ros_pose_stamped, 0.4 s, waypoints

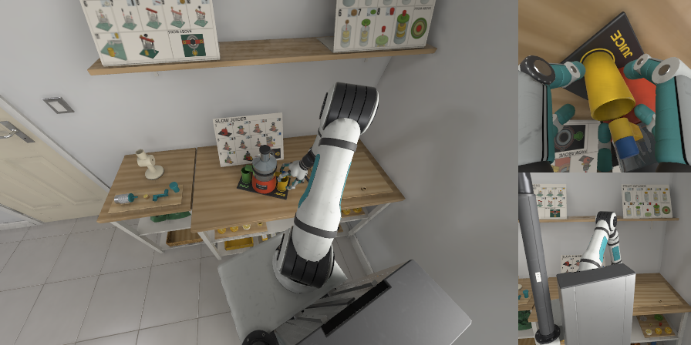R 461 -246 856, 29 33 -90, 60 67 44, 78, tips 0 -47 147, 45 -15 147, 28 38 146, -28 38 147, -45 -14 147. Base. Camera 10 151 1647, 56 -28 -78, -45 -89 0
pose: {position: {x: 0.4607, y: -0.2464, z: 0.8562}, orientation: {x: 0.349, y: 0.910, z: 0.212, w: 0.081}}
gripper: {position: 0.0782}
thumb: {thumb_x: 0.0000, thumb_y: -0.0474, thumb_z: 0.1470}
index: {index_x: 0.0448, index_y: -0.0146, index_z: 0.1467}
middle: {middle_x: 0.0277, middle_y: 0.0380, middle_z: 0.1464}
ring: {ring_x: -0.0277, ring_y: 0.0379, ring_z: 0.1468}
little: {little_x: -0.0450, little_y: -0.0143, little_z: 0.1471}
base: {forward: 0.0000, left: 0.0000, turn_left: 0.000}

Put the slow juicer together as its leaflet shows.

pose: {position: {x: 0.4270, y: -0.2849, z: 0.9453}, orientation: {x: 0.349, y: 0.909, z: 0.212, w: 0.080}}
gripper: {position: 0.0783}
thumb: {thumb_x: 0.0000, thumb_y: -0.0473, thumb_z: 0.1470}
index: {index_x: 0.0450, index_y: -0.0146, index_z: 0.1466}
middle: {middle_x: 0.0286, middle_y: 0.0391, middle_z: 0.1463}
ring: {ring_x: -0.0282, ring_y: 0.0389, ring_z: 0.1467}
little: {little_x: -0.0452, little_y: -0.0142, little_z: 0.1471}
base: {forward: 0.0000, left: -0.0001, turn_left: 0.000}
